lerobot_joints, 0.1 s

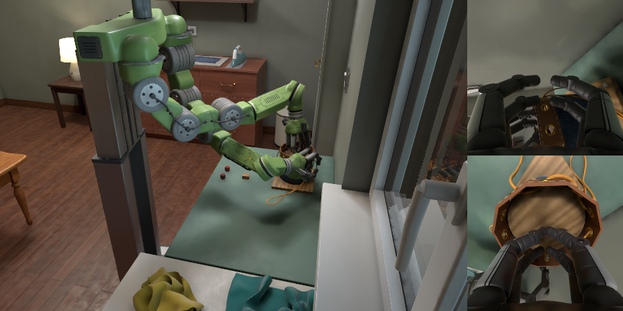R joints -36 38 39 24 30 -126 42, 590 96 938, 14 -19 -97, 81 58 0, 0, tips 18 -3 147, 18 8 148, -18 8 146, -18 -9 146. L joints -41 15 34 40 -47 -93 117, 651 20 933, 77 58 -26, -20 -16 -97, 13, tips 19 15 131, 18 -15 130, -18 -15 131, -18 15 131. Torso joints 707. Base. Camera 441 -1184 1638, -8 87 -49, 100 9 0
{"right_j1.pos": -36.0, "right_j2.pos": 38.1, "right_j3.pos": 38.9, "right_j4.pos": 24.5, "right_j5.pos": 29.9, "right_j6.pos": -125.8, "right_j7.pos": 41.9, "right_grip.pos": 0, "right_thumb_x.pos": 18.3, "right_thumb_y.pos": -3.0, "right_thumb_z.pos": 147.3, "right_index_x.pos": 18.4, "right_index_y.pos": 7.7, "right_index_z.pos": 147.8, "right_middle_x.pos": -18.4, "right_middle_y.pos": 7.8, "right_middle_z.pos": 146.3, "right_ring_x.pos": -18.4, "right_ring_y.pos": -8.8, "right_ring_z.pos": 146.3, "left_j1.pos": -40.9, "left_j2.pos": 14.7, "left_j3.pos": 33.6, "left_j4.pos": 39.7, "left_j5.pos": -47.5, "left_j6.pos": -93.2, "left_j7.pos": 117.2, "left_grip.pos": 11, "left_thumb_x.pos": 18.5, "left_thumb_y.pos": 14.7, "left_thumb_z.pos": 130.9, "left_index_x.pos": 18.4, "left_index_y.pos": -14.8, "left_index_z.pos": 130.5, "left_middle_x.pos": -18.4, "left_middle_y.pos": -15.1, "left_middle_z.pos": 130.9, "left_ring_x.pos": -18.4, "left_ring_y.pos": 15.1, "left_ring_z.pos": 130.8, "t1.pos": 707.2, "forward.pos": 0.0, "left.pos": 0.0, "turn_left.pos": 0.0}

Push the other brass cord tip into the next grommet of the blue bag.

{"right_j1.pos": -35.9, "right_j2.pos": 38.5, "right_j3.pos": 38.4, "right_j4.pos": 24.3, "right_j5.pos": 29.8, "right_j6.pos": -125.5, "right_j7.pos": 41.7, "right_grip.pos": 0, "right_thumb_x.pos": 18.3, "right_thumb_y.pos": 8.0, "right_thumb_z.pos": 142.1, "right_index_x.pos": 18.4, "right_index_y.pos": -10.0, "right_index_z.pos": 140.1, "right_middle_x.pos": -18.4, "right_middle_y.pos": -5.4, "right_middle_z.pos": 140.6, "right_ring_x.pos": -18.4, "right_ring_y.pos": 4.6, "right_ring_z.pos": 140.5, "left_j1.pos": -40.9, "left_j2.pos": 14.7, "left_j3.pos": 33.6, "left_j4.pos": 39.7, "left_j5.pos": -47.4, "left_j6.pos": -93.2, "left_j7.pos": 117.2, "left_grip.pos": 10, "left_thumb_x.pos": 18.5, "left_thumb_y.pos": 14.9, "left_thumb_z.pos": 130.0, "left_index_x.pos": 18.4, "left_index_y.pos": -15.1, "left_index_z.pos": 130.3, "left_middle_x.pos": -18.4, "left_middle_y.pos": -15.6, "left_middle_z.pos": 130.9, "left_ring_x.pos": -18.4, "left_ring_y.pos": 15.6, "left_ring_z.pos": 130.8, "t1.pos": 707.2, "forward.pos": 0.0, "left.pos": 0.0, "turn_left.pos": 0.0}
